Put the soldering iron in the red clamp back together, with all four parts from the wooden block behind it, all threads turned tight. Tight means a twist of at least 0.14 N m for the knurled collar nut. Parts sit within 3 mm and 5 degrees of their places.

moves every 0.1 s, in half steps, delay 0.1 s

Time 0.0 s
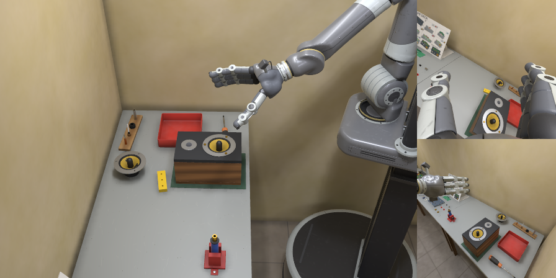C542 R510718542410538477465472589152t500408676i530590678m500590678r470590678e650635578

hold
Ri500503499r500503499
Ri500513494r500513494
Ri500520490r500520490
Ri500527483r500527483
Ri500521485r500521485
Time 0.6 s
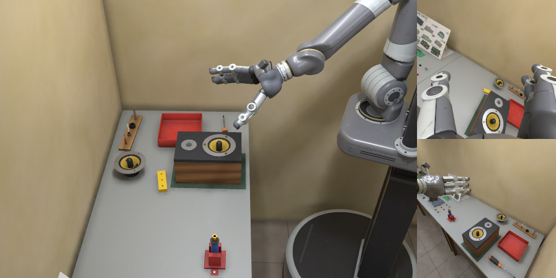C542 R510718542410538477465472589152t500407676i530610668m500590678r470610668e650635578

Ri500513489r500513489
Ri500507494r500507494
hold
hold
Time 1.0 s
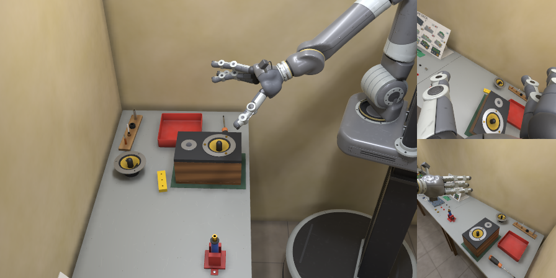C542 R510718542410538477465472589152t500407676i530624657m500590678r470624657e650635578

R500504500
R500514500e500514500
R500526500e503528501
R500536500e500538500
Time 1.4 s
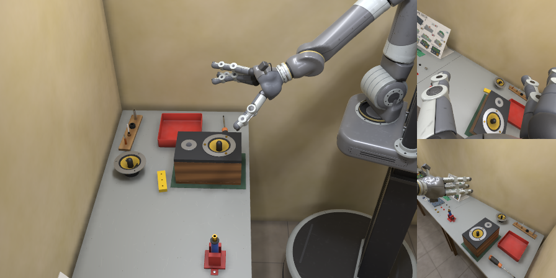C542 R510722542410538477465472589152t500407676i530625657m500590678r470625657e649638578

R500546500e495540498
R500550500e493540499
R500544500e497540499
R500540500e500540500
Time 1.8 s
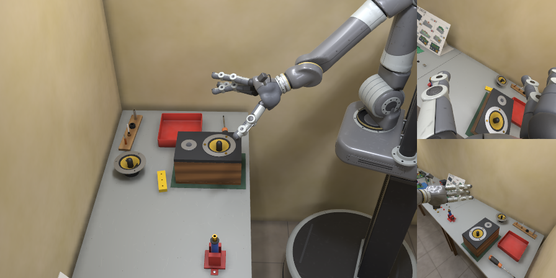C542 R510732542410538477465472589152t500407676i530625657m500590678r470625657e648647578

R501540502e500540500
R500540500e500540500
R500540500e500540500
R500538500e502540499
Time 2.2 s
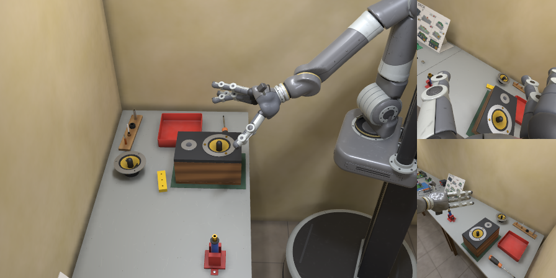C542 R510741542410538477465472589152t500407676i530625657m500590678r470625657e648656577

R500536500e503540501
R500538500e503540501
R500540500e500540500
R500540500e500540500
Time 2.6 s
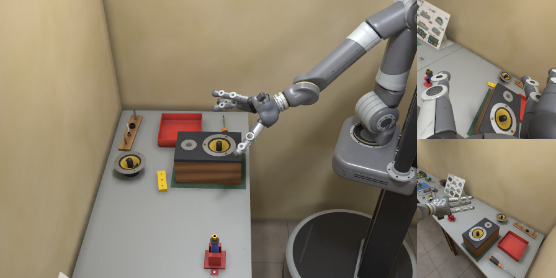C542 R510750542410538477465472589152t500407676i530625657m500590678r470625657e648665577

R500536500e503540501
R501528502e510540502
R501514502e510528502
R500504500
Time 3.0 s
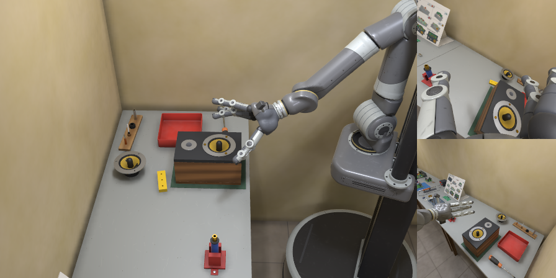C542 R510756542410538477465472589152t500407676i530625657m500590678r470625657e650673578

hold
R500502500
hold
hold
B500500504
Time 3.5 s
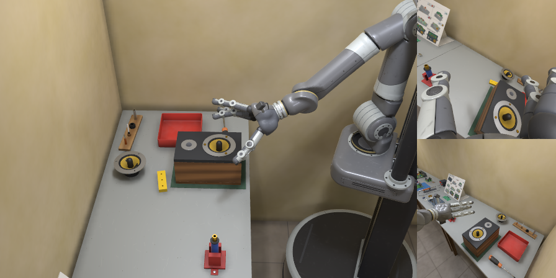C542 R510756542410538477465472589152t500407676i530625657m500590678r470625657e650672578

B500500515
B500500530
R501500497 B500500545
R501500497 B500500557
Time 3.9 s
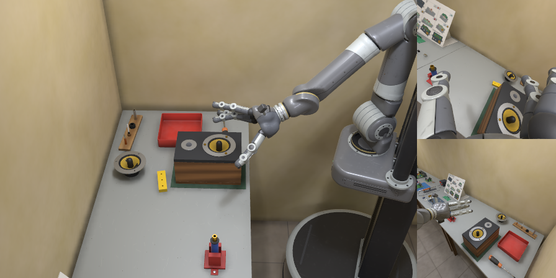C542 R512756533412538471460472587152t500407676i530625657m500590678r470625657e649672577

B500500565
B500500569
R502500499 B500500569
B500500565
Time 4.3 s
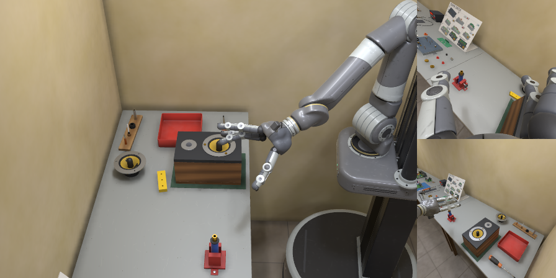C542 R522756505419538454443472577152t500407676i530625657m500590678r470625657e648672576

R500500500 B500500557
B500500545
B500500532
R499500503 B500500516
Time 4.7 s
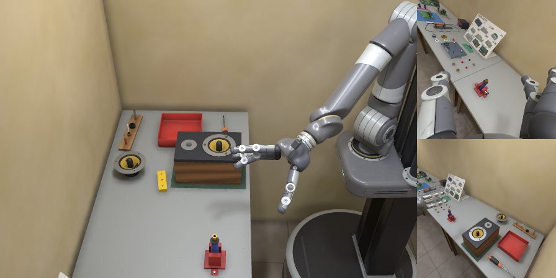C542 R534756484428538442431472567152t500407676i530625657m500590678r470625657e647672575

R497500504 B504500504
B514500499
B527500499
B539500500
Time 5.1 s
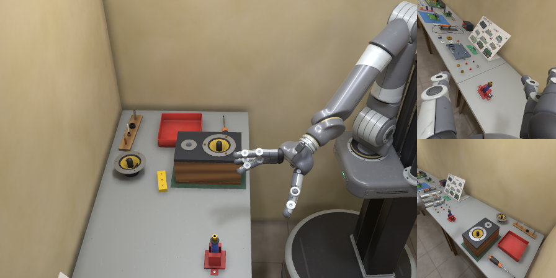C542 R532756482429538441430472566152t500407676i530625657m500590678r470625657e641672574

B549500500
B557500500
B561500501
B561500501
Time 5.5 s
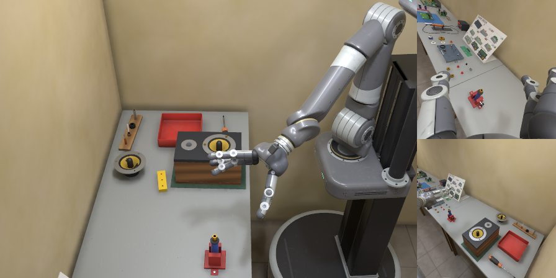C542 R509756481429538441430472566152t500407676i530625657m500590678r470625657e617672573

B558500501
B553500500
B544500500
B533500500
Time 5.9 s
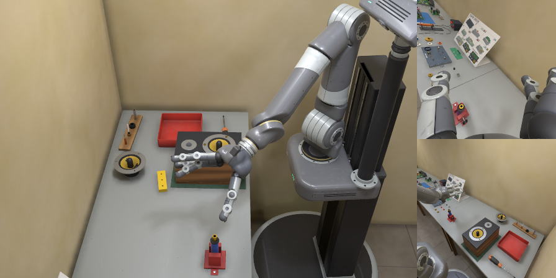C542 R484756479429538441430472566152t500407676i530625657m500590678r470625657e593672572

B520500500
B508500500
hold
hold
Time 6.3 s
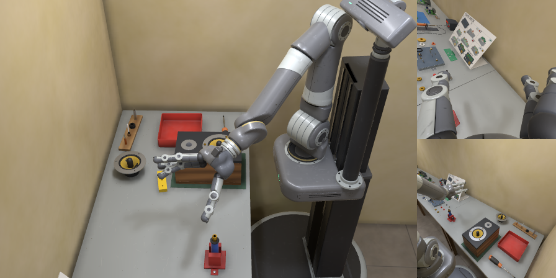C542 R477756479429538441430472566152t500407676i530625657m500590678r470625657e588672572

hold
R497502504t500501500m500499500
R494504516501504497500t500509500m500491500
R489508534502510495500t500512500m500488500
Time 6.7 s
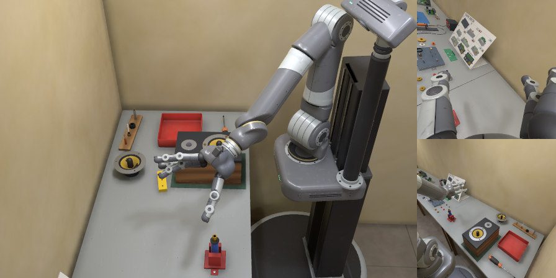C542 R477756480429538441430472566152t500408676i530625657m500589678r470625657e588673572

R478512557505516491500t500511499m500489499
R470518576506522490500t500509499m500490499
R465522590506526488500t500507500m500489500
R463524595507526486500t500507500m500488500
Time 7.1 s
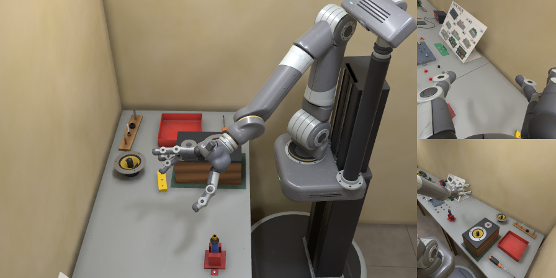C542 R472760494424545452438474574127t500422676i530625657m500573678r470625657e592673572

R460524598507526486500t500507500m500488500
R459524599506526484500t500507500m500488500
R460526598506526484500t500508500m500488500
R461526600504526485500t500508499m500488500
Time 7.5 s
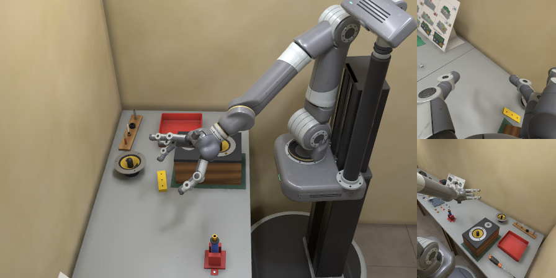C542 R463765516423555469451478584105t500430676i530625657m500558678r470625657e592673569

R459524601504524485500t500509499m500488500
R459524601504524485500t500509500m500488500
R459526601502524486500t500509500m500488500
R460526603502522486500t500510500m500488500
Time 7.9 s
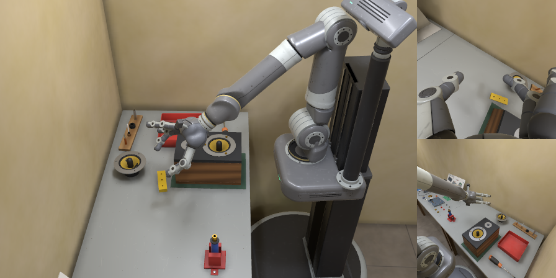C542 R455771538425565484464481591081t500440676i530625657m500544678r470625657e586672565

R459526604500520487500t500510500m500488500
R460526603501522488500t500511500m500488500
R462526602501522488500t500512500m500488500
R461524605498520487500t500512500m500488500
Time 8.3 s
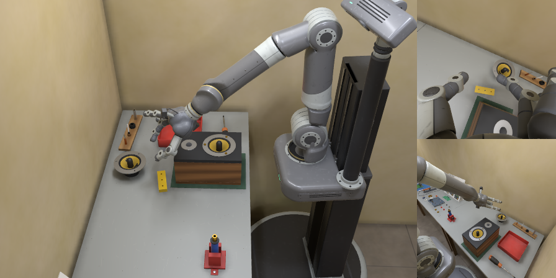C542 R446777560431572496477484596054t500451676i530625657m500529678r470625657e574672565

R460524603498518487500t500512500m500495500
R460526603499518489500t500512500m500495500
R461526600498518490500t500512500
R461524600498518490500t500512500m500498500
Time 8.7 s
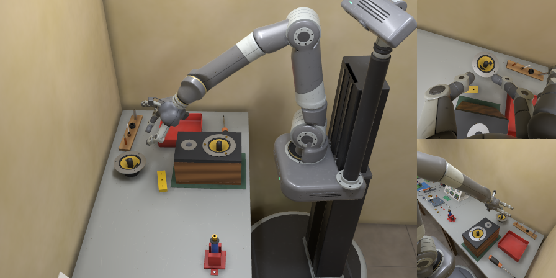C542 R437783583438578504489487599032t500465676i530625657m500520678r470625657e560674571

R461524600498516492500t500512500
R461524600497516493500t500506498i500498502m500489496r500498502
R461526600497516493500t500503500i500500501m500499500r500500501
R460526598497514495500t500505499i500499501m500494498r500499501
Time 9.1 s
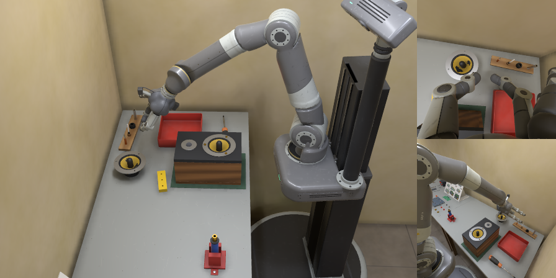C542 R429788606444583508501491600014t500476675i530624657m500514676r470624657e546679578

R462524593497514495500t500513496i500495504m500485494r500495504
R467520584496512495500t500501500i500500499m500501500r500500499
R475516565497508499500i500505496m500509503r500505496
R484510545500506500500t500495502i500505496r500505496
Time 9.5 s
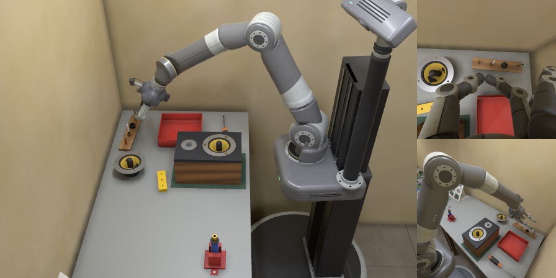C542 R421793625449585511510494599004t500482674i530618663m500509675r470618663e535686586

R492504521i500505496r500505496
Ri500504496r500504496
Ri500502498r500502498
R502498499500500500500i500503497r500503497
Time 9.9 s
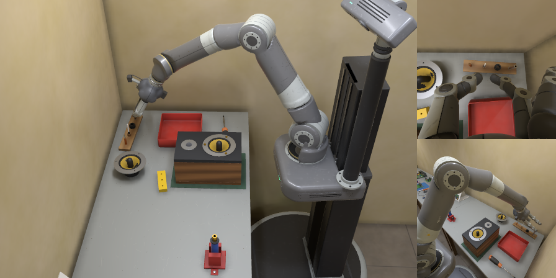C542 R420795630449585512512493599016t500479675i530622659m500518678r470622659e534687587

hold
hold
R487516502501500502500
R473534504500498504500
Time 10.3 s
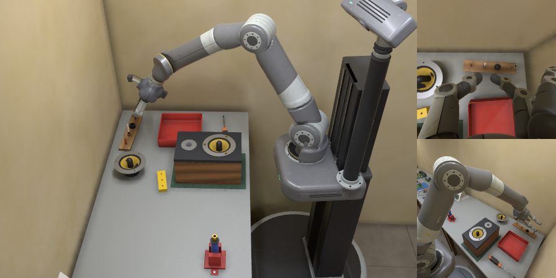C542 R419796630449585512512493599016t500479675i530622659m500518678r470622659e533688587

R459552506500498504500
R453560509501498506500
R460564504501498506500
R473560504500498504500
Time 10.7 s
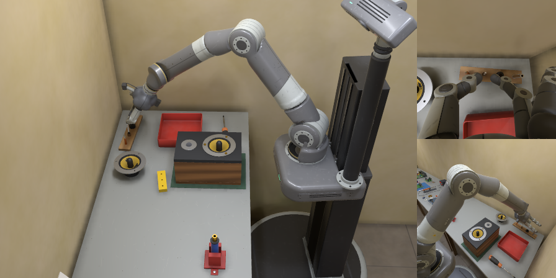C542 R410808631446583511510494599016t500479675i530622659m500518678r470622659e524696593

R486554504
R496550500
R499538498
R502526499
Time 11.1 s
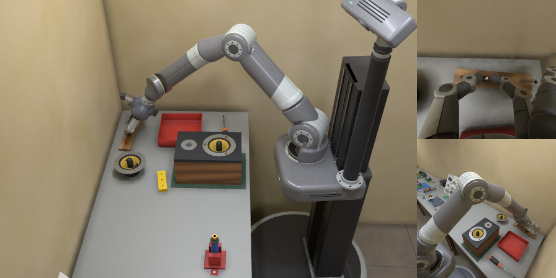C542 R408819631445583510510494599016t500479675i530622659m500518678r470622659e519701597

R503512501
hold
hold
R499500498t500503500i500503497m500496500r500503497
Rt500504500m500495500
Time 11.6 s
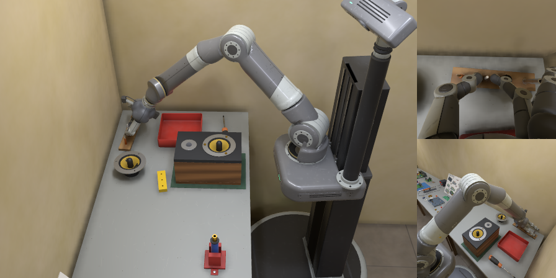C542 R408821631445583511510494599016t500479675i530622659m500518678r470622659e519702598

Rm500495500
Rt500504500i500503497m500495500r500503497
Rt500504500m500495500
Rt500504500m500495500
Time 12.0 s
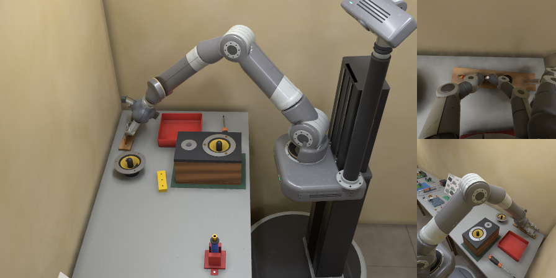C542 R408821631445583511510494599006t500483675i530621660m500512678r470621660e519702598

Rt500504500m500495500
Rt500501500m500497499
Rt500503498i500501499m500493496r500501499
Rt500506497i500497503m500488494r500497503
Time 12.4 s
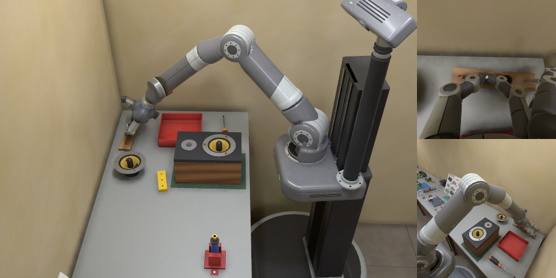C542 R408821631445583511510494599002t500485676i530621660m500510679r470621660e519702598

Ri500493505m500489495r500493505
Rt500507497i500492506r500492506
Ri500492506r500492506
Ri500492505r500492505
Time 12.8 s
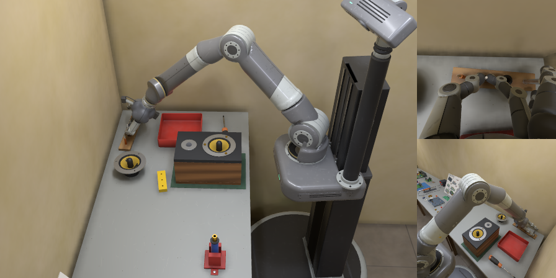C542 R408821631445583511510494599000t500486675i530613666m500509678r470613666e519702598

hold
R500496500
R500484500i500494503r500494503
R500466500i500493504r500493504
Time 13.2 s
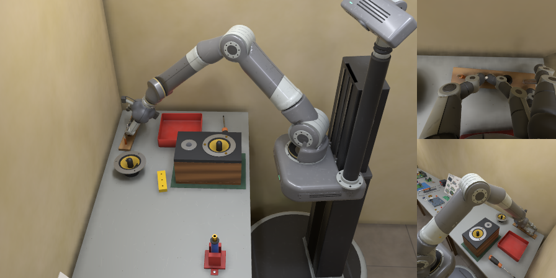C542 R408820631445583511510494599000t500486675i530606671m500509678r470606671e519701597

R502444499
R506428493500498500500i500495502r500495502e532468487
R518424474500492500500
R531428454500486500500i500497501r500497501
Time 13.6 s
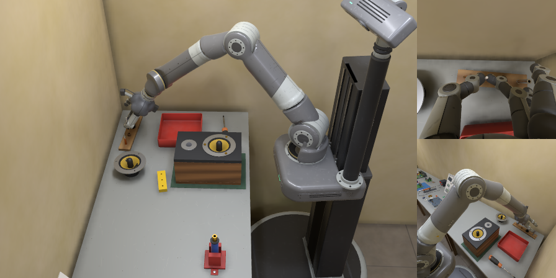C542 R409807630444583510508494599000t500486675i530598675m500509678r470598675e526694594

R543446433500480500500
R553472420499476498500
R556486413499476498500
R555490412500476500500
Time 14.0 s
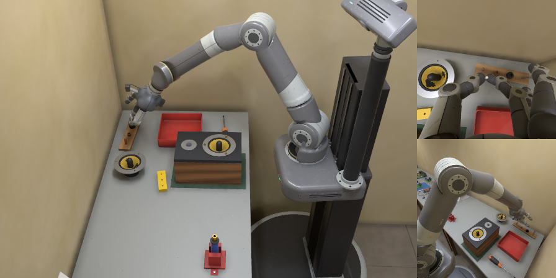C542 R419797614444583502493494600000t500486675i530596676m500509678r470596676e539685590

R557492411500474500500
R556492413499474498500
R556492413497474499500
R555492412497474499500
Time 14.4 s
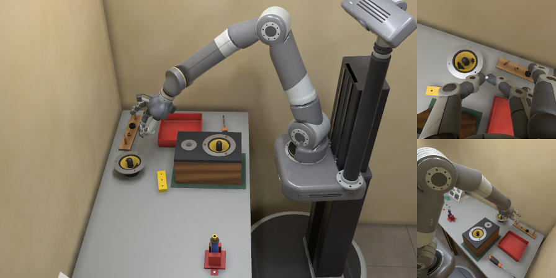C542 R431795595444582492475493596000t500486675i530596676m500509678r470596676e550680587

R556490413499474498500
R556490413499474498500
R555492412497474499500
R555492412497474499500
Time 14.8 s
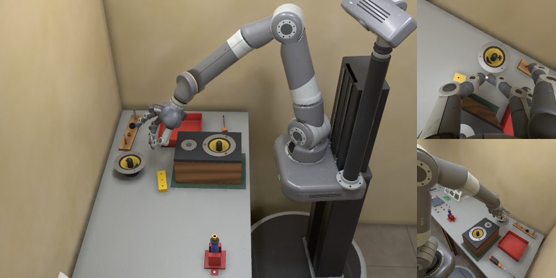C542 R444793575447583481457493590000t500486675i530596676m500509678r470596676e560676581

R555492412499474498500
R555490412499474498500
R555490412497474499500
R556490413497474499500
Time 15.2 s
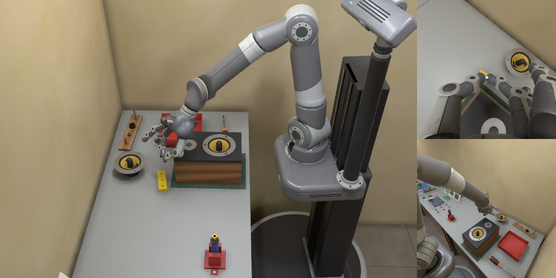C542 R456791555452583471440493580000t500486675i530596676m500509678r470596676e568673571

R555490414498474501500
R554490413500474500500
R555490410499476498500e537500447
R555492412497476499500e538502449
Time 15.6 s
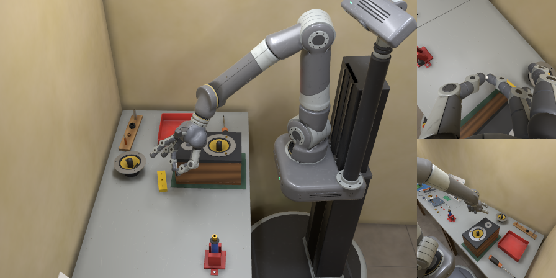C542 R469789535458583463426493567000t500486675i530596676m500509678r470596676e578672558

R555492414497474499500e538504458
R555490412499472498500e537506467
R554490413499474498500
R555490412498474501500
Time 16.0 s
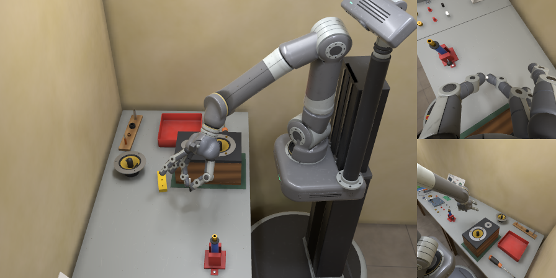C542 R481787516467583455414493551000t500486675i530596676m500509678r470596676e586674549

R554490413498474501500
R554490413499476498500e515498517
R550492419499476498500e498492538
R545498428497478499500e488492535
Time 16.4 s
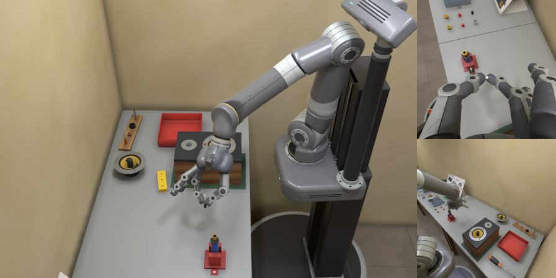C542 R493785496476583450406493535000t500486675i530596676m500509678r470596676e590674551

R529514453499486498500e477494522
R514526478e468496517
R503518496498498501500
hold
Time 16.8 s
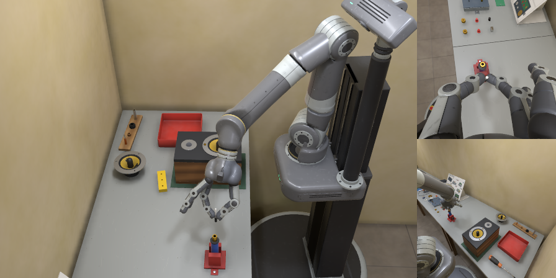C542 R499789487481583448404494526000t500486675i530596676m500509678r470596676e586673555

R502500499
hold
R499500498
R497498484
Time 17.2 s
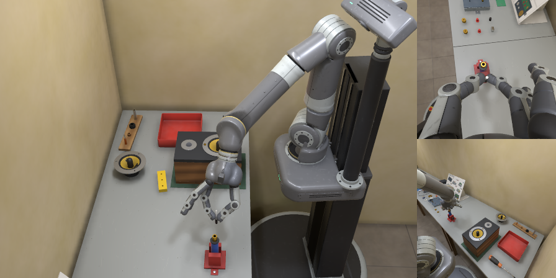C542 R499789487480583447404494526000t500486675i530596676m500509678r470596676e586673555

R494498465
R493500457
R495500456
R497506470
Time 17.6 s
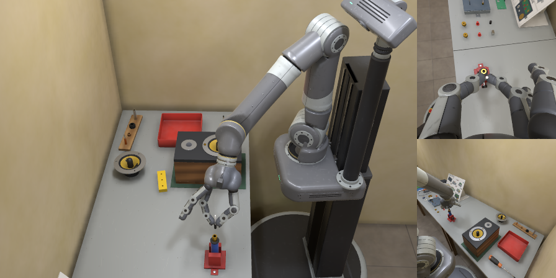C542 R498789480480583447404494526000t500486675i530596676m500509678r470596676e578673558

R498512486
R500510496
hold
hold
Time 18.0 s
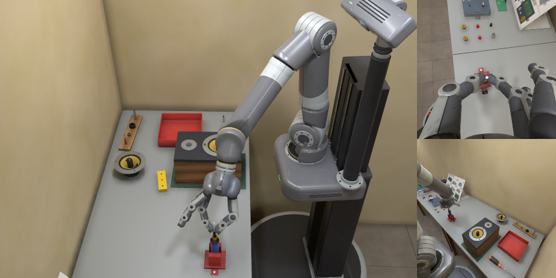C542 R498791476480583447404494526000t500486675i530596676m500509678r470596676e573673560

hold
hold
R500502500
R500506500
R500506500
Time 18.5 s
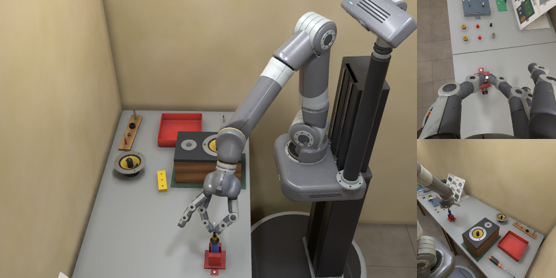C542 R498791476480583447404493526000t500486675i530596676m500509678r470596676e572673561

R500506500
R500506500
R500504500
hold
